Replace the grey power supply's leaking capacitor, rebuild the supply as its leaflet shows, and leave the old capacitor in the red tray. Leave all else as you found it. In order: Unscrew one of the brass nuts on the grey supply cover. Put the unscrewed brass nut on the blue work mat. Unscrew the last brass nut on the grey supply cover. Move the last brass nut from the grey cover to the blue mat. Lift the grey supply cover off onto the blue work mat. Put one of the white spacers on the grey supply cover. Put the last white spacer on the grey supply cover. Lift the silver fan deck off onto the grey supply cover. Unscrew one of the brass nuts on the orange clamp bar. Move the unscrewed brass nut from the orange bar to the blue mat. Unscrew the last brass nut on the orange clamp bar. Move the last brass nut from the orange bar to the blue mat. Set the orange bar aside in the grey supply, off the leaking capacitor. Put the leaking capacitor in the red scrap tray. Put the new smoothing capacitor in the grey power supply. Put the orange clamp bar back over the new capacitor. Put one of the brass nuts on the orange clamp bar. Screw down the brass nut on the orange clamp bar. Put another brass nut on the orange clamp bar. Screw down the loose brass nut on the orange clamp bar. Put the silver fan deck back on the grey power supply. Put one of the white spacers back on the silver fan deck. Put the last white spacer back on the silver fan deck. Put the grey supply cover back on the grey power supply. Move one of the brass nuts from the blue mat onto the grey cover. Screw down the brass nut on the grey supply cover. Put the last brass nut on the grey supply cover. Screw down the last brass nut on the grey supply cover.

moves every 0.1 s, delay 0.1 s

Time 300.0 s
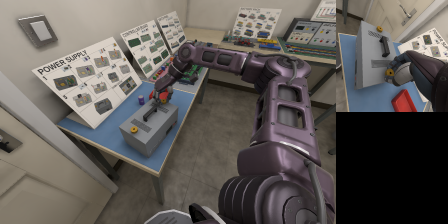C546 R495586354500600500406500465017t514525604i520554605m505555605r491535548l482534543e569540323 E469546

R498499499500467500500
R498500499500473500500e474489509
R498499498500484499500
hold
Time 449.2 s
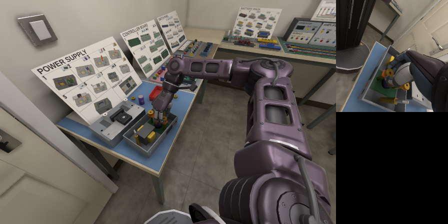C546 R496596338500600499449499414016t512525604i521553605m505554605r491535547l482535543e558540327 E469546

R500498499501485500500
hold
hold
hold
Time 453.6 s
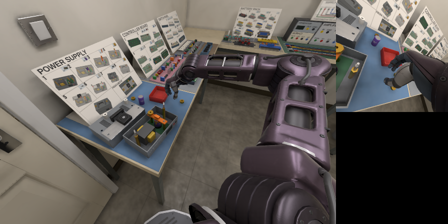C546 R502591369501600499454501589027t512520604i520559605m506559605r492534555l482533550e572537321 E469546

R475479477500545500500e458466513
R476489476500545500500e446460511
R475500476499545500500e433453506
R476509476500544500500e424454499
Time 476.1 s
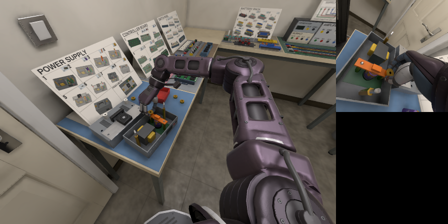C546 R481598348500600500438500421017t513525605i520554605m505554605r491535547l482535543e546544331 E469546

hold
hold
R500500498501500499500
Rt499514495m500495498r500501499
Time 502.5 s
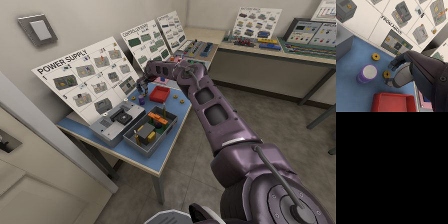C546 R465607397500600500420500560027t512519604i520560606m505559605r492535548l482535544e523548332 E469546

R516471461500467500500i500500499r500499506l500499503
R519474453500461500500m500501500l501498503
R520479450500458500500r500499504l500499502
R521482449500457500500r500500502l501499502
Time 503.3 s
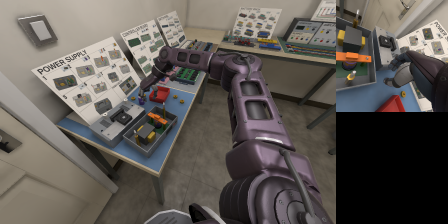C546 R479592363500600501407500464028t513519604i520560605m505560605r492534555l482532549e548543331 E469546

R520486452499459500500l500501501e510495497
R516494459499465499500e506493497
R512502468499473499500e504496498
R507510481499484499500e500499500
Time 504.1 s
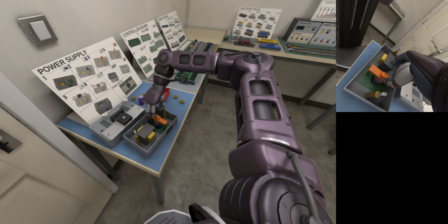C546 R488592343500600500444500417028t513519604i520560605m505560605r492534556l482533550e554541329 E469546

hold
hold
R500506499
R500512499500501500500
R500515499
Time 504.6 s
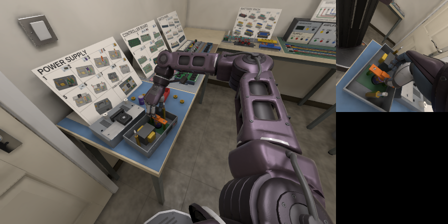C546 R488594343500600500444500417028t513519604i520560605m505560605r492534556l482533550e554541329 E469546

R500513499
R499508499
hold
hold
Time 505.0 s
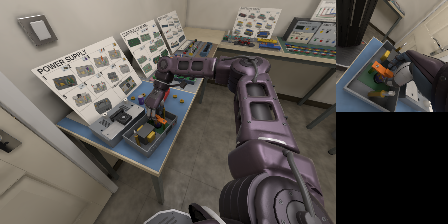C546 R488598343500600500444500417028t513519604i520560605m505560605r492534556l482533550e554544330 E469546

hold
Rt500505500i500496500m500495500
hold
Rt500505500i500496500m500495500
Rt500504500i500496500m500494500
Rt500504500i500496500m501495500
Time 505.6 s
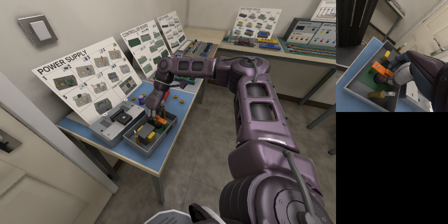C546 R488598343500600500444500417018t513524604i520556605m505555606r492534556l482533550e554544330 E469546

Rt500504500i500496500m501494500
Rt500504500i500496500m500494499
Rt500499500i500496500m500499499
Ri500496500
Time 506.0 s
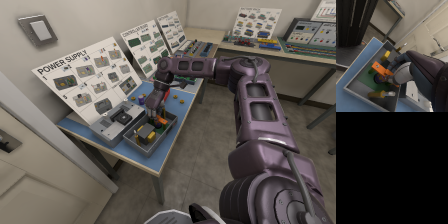C546 R488598343500600500444500417012t513527605i520551605m506550606r492534556l482533550e554544330 E469546

Rt500503499i499500500m500497499
Rt500510497i499499499m500495498r500500499l500500499
R500498499t501516495i499496498m499492497r500500497l500500498
R500491499t502517494i499493497m499491496l501500498
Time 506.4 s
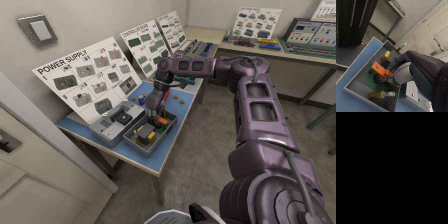C546 R488598343500600500444500417011t513527604i519550605m506550606r492534555l482533550e554544330 E469546

R499484498t502516495l501500498
R497482495r500500498l501501498
R494485490i499494498r500500498
R487492481r500500498l500500498e499492499
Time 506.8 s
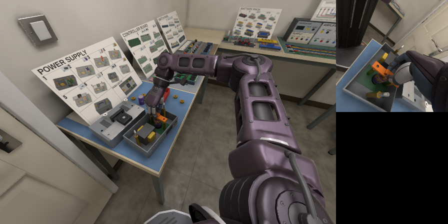C546 R487593342500600500444500417009t513528604i519550605m505550605r492534552l483534547e554541329 E469546

R482500473e495495501
R481503472500499500500t501515495r500500498l500500498e494496501
R484505475
R490507484
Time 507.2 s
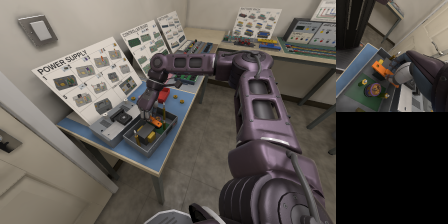C546 R481593333500600500444500417009t513528604i519550605m505550605r492534550l482534545e552539330 E469546

R495511492r500501498l500501498
R498511497
R500509499
R500505499
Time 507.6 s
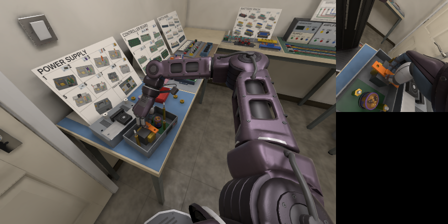C546 R479596330500600500444500417009t513528604i519550605m505550605r492534548l482535543e551541330 E469546

Rt500515495r499501499
hold
hold
Rt500508498i500497499m500496498
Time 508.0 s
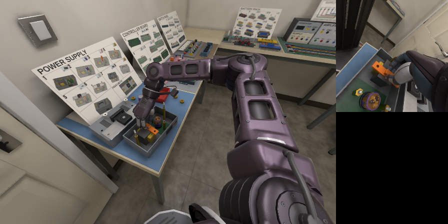C546 R479598330500600500444500417009t513528604i519550605m505550605r491535547l482535543e551542330 E469546

Rt501500500i500500501m500499500r501499500
Rt500498500i500502500m500502500
R500498499t500496500i500504500m500504500
R500493499t500490499i500511499m500512499r500500502l500500501
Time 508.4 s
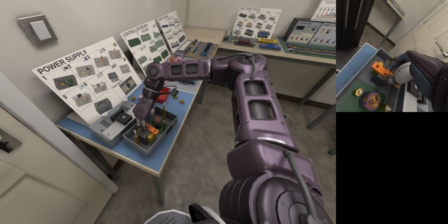C546 R479597330500600500444500417013t513526605i519551605m505551606r492535547l482535543e551542330 E469546

R500487499t500487499i500513500m500514499r499500504l500499504
R500486501500503500500t500490500i500510500m500511500r499499504
R502489503500508500500t500495500m500505500l500499502
R506493508500517500500r500500502l501498503
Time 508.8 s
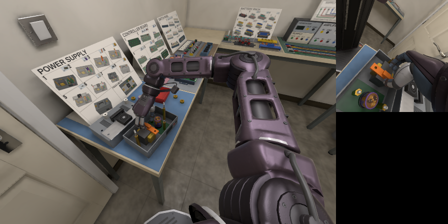C546 R480594330500600500443500418036t513515604i519563605m505564605r492534551l482534546e552540330 E469546

R510496513500525500500r500500502l501499503e523496492
R513499518500532500500l501499502e528496489
R513502519500535500500r500500502l500500501
R512509518500534500500r500500502l500500501
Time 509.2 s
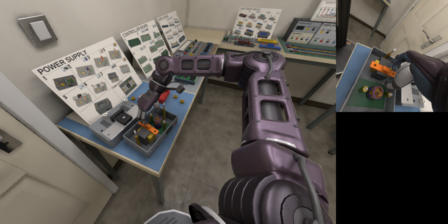C546 R484592337500600500417500444039t513514604i519565605m505565605r491534553l482532549e563539326 E469546

R510513515500529500500
R508513510500521500500
R505510506501513500500r500500501
R502506503501507499500
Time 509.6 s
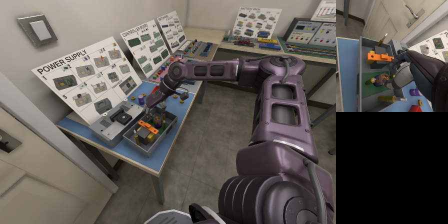C546 R488597342500600499403499477039t513514604i519565605m505565605r492534555l482532550e569541323 E469546

hold
hold
hold
hold
R500506499
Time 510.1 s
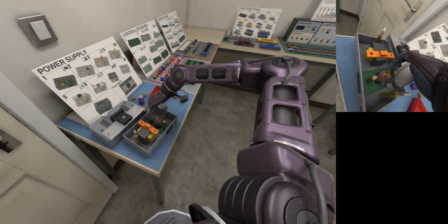C546 R488598343500600500402500481039t513514604i519565605m505565605r492534556l482532550e569541323 E469546

R500513499
R500515499e499502501
R500513499
R499507499
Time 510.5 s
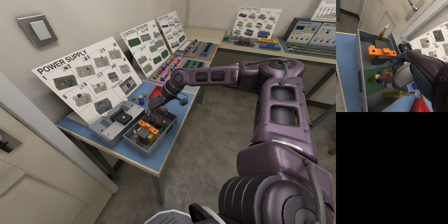C546 R488603343500600500402500481039t513514604i519565605m505565605r492534556l482532550e568542323 E469546

R499503499
hold
hold
Rt500505500i500496500m500495500
hold
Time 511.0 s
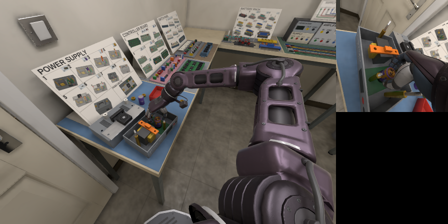C546 R488604343500600500402500481039t513514604i519565605m505565605r492534556l482532550e568542324 E469546

Ri500496500m500495500
Rt500503500i500496500m500495500
Rt500503500i500496500m500495500
Rt500503500i500496500m500495500
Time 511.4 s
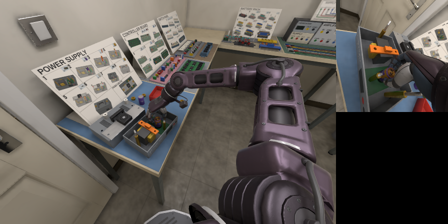C546 R488604343500600500402500481028t513519604i519559605m505559605r492534556l482532550e568542324 E469546

Rt499499500i500496500m500501500
Rt500503500i500499500m500498499
Rt500510498i500497499m500495498r500500498l500501499
Rt501517496i499495498m499492497l501500498
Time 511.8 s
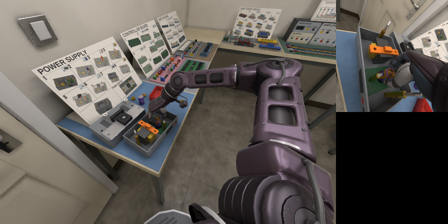C546 R488604343500600500402500481027t513519604i520557605m505558605r492534556l482532550e568542324 E469546

Rt501512497m499493498r500500497
R500498499t501512497i499494499m500492498l501500498
R500490499r500500498l501500498
R499480500r500500498
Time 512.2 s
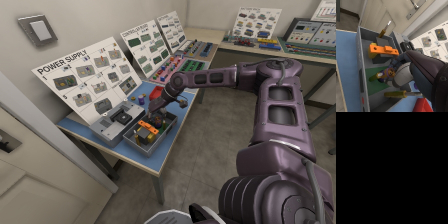C546 R488604343500600500402500481024t513520604i519557605m505557605r492534553l483533547e568542323 E469546

R499466502500501500500r500500498l500500498
R499454506500502500500t501513497r500500498l500500498
R500448512500504500500t501515496i500493498m499491497r500500498e499482497
R500449518500505500500t501517496i499492498r500500498l500501498e496481498
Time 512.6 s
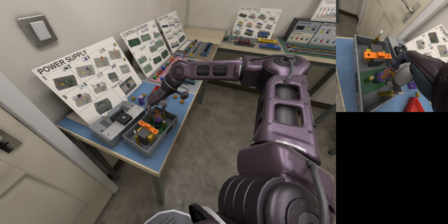C546 R488590345500600500402500483024t513520604i519557605m506557606r492533550l483533545e569537322 E469546

R499462525500507500500t501518495m499490496r500501498e492486501
R499478531500509500500e489492504
R499498539500512500500l500501499e486499507
R499512547500514500500e482503509
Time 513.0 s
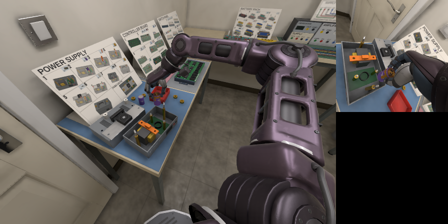C546 R488577356500600500400500493023t513520604i519557605m505556605r492534548l482534543e565533324 E469546

R500520552500515500500
R500522554501516500500r500501499l500501500
R499523554501516500500
R499523554501516499500
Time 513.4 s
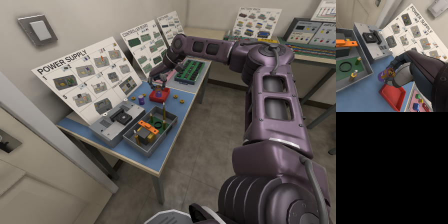C546 R488584377500600499401500514023t513521604i519557605m505556605r492535548l482535543e554537328 E469546

R500521550501515499500
R500518544501513500500r499501499
R500514533502510500500
R500509520501507500500
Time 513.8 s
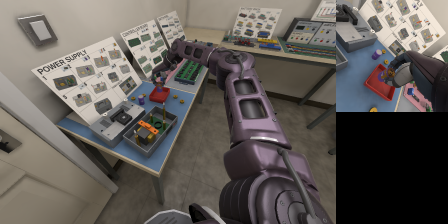C546 R488591394500600499405500530023t513521604i519557605m505556605r492535547l482535543e543543332 E469546

R500504510
hold
R499499499501500499500
hold
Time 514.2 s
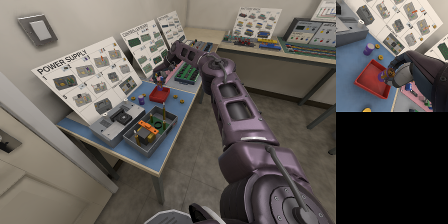C546 R488594400500600499407500536023t513521604i519557605m505556605r491536547l482535543e535546333 E469546

hold
R500499499
hold
hold
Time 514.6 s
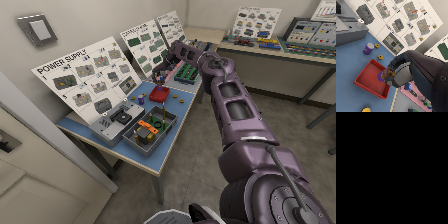C546 R488594400500600500407500536023t513521604i519557605m505556605r491536547l482535543e535546333 E469546

hold
Rt500517495m500491497
hold
hold
hold
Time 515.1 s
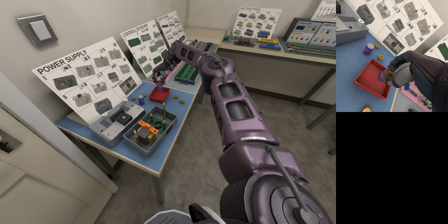C546 R488594400500600500407500536023t513521604i519557605m505557606r491536547l482535543e535546333 E469546

R499505498
R498512499
R498519499
R499522499
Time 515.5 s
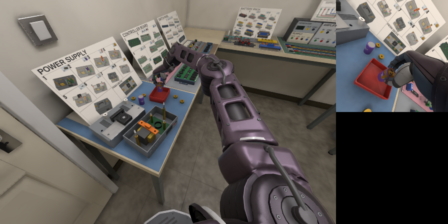C546 R487598400500600500407501536023t513521604i519557605m505557606r491536547l482535543e534549333 E469546

R500519499
R500514498
R499509498
R500507498
